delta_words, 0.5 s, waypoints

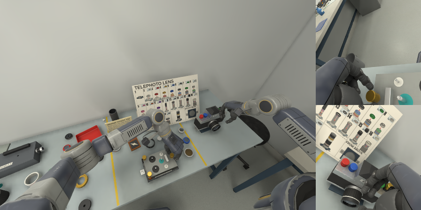R 344 510 410, 0 100 0, -28 0 96, 21, tips 14 29 124, 23 64 125, 7 65 125, -10 40 66, -21 39 60. L 71 627 270, 0 100 0, -81 0 59, 14, tips 13 -26 125, 18 -64 126, 6 -45 71, -10 -42 63, -21 -40 57. Base. Camera 702, 0 71 71, 100 0 0

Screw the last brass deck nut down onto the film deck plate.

R right 0t500500500i500500501m500500500r500500500l500501499 L right 0 ccw 1 close 14t502487497i499514498m500500499r500500499l500500500 B500500500
